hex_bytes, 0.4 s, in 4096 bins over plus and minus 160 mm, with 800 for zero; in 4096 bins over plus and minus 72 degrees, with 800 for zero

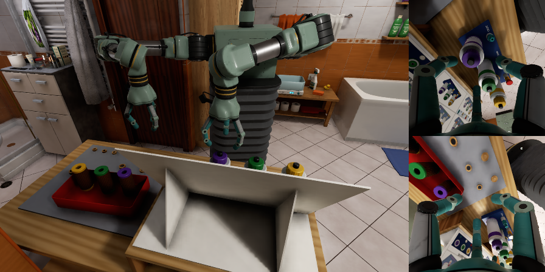R -214 378 657, 0 100 0, 96 0 27, 62, tips 0 -39 147, 34 19 147, -33 19 147. L 55 379 551, 0 100 0, 24 0 97, 80, tips 0 47 147, 41 -24 147, -42 -24 147. Base. Camera 626, -1 55 83, 100 2 0

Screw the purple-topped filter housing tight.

7FE8067FE8008008009178008008008008008008008008004FCAE46AF800800800709800800800800800800800800800800800800
